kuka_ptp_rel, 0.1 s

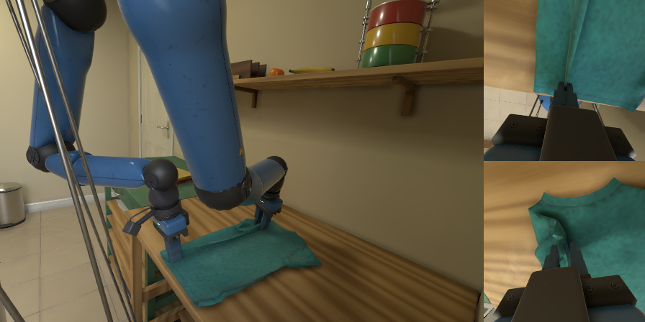R joints -24 22 69 10 -78 22, 553 36 30, 13 24 -96, 4 -97 -24, 23. L joints -56 -23 118 -8 -90 56, 237 39 27, 17 0 -99, 0 -100 0, 4. Torso joints 739. Base. Camera 6 -446 397, 65 73 -21, 75 -65 8

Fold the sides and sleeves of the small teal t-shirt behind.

R: PTP_REL {A1 -0.26, A2 -0.06, A3 1.07, A4 -0.61, A5 -1.15, A6 0.44}
R: GRIP(25.8)
L: GRIP(5.8)
